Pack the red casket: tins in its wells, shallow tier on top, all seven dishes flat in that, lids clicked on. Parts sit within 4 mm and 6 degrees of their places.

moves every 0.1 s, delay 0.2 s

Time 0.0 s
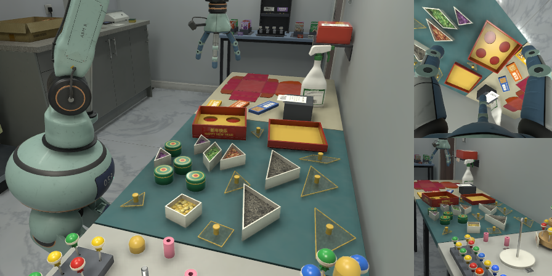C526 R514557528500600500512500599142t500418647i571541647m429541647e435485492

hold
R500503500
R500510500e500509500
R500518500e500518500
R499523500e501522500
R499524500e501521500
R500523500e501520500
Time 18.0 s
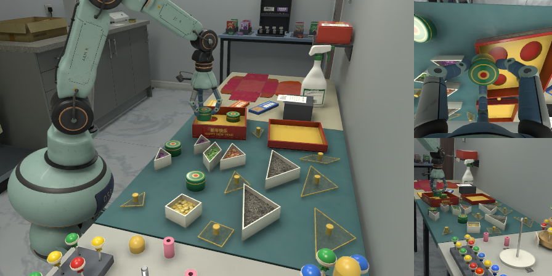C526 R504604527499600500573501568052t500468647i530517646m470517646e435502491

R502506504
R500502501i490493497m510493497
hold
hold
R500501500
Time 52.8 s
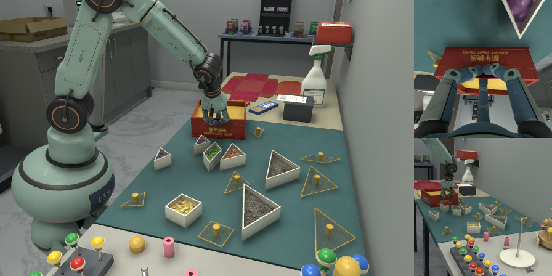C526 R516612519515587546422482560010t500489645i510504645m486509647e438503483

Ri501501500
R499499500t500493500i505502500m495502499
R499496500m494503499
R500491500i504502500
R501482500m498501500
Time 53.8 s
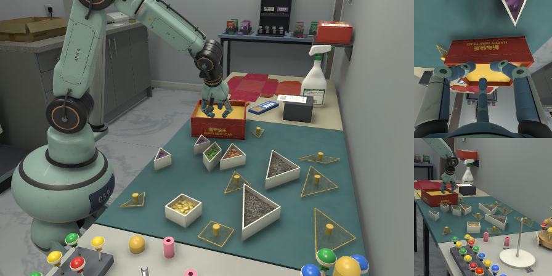C526 R517601516515588545427480565032t500476646i521512647m479512647e433501482

R533500451493538516500
R535500446492543515500
R535500444492546513500
R535502445492546511500
R536509445491546509500
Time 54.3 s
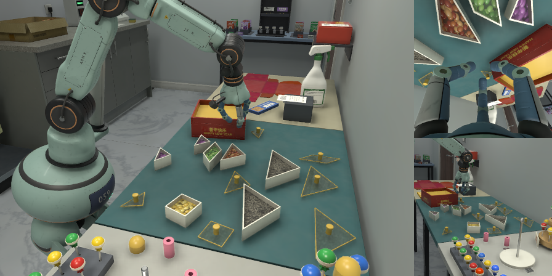C526 R532600491513596525489476596032t500476646i521512647m479512647e442505480

R535517447491545506500
R530525455492538503500
R523529465494530502500
R514524478496519500500
R506514490497509499500
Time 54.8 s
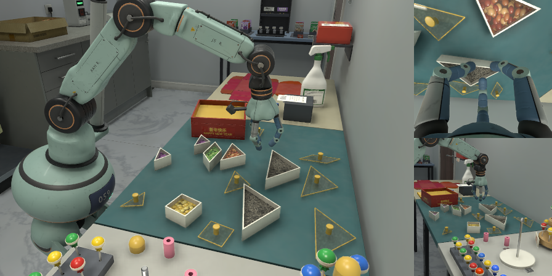C526 R548609463510599503563492578032t500476646i521512647m479512647e459517475

R501506497
hold
hold
hold
R501502500t500504501i495498500m505498500
R501506500
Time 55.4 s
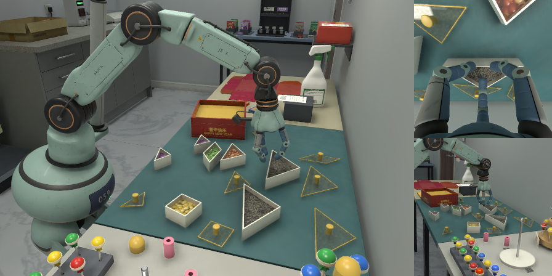C526 R551614458510599498572494569032t500476646i521512647m479512647e463522474

R501510500t500505500i495497500m505497500
R500513500t500506500i495497500m505497500
R500512500t500506500i496497500m505497500
R500509500t500505500i495497500m505497500
R500505500t500506500i495497500m505497500
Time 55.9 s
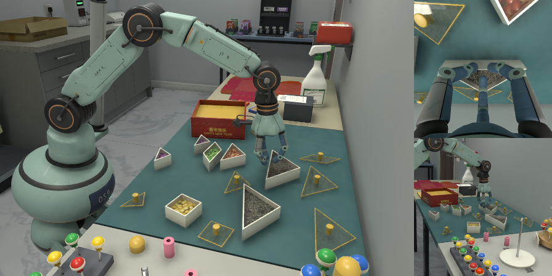C526 R551618458510599498572494569020t500482647i515509647m484509647e465523474

Rt500506500i495497500m505497500
R500501500t500506500i495497500m506497500
Rt500506499i495497499m502499499
R500501500t500502499i497499499m504498498
Rt500506496i492496495m510494494
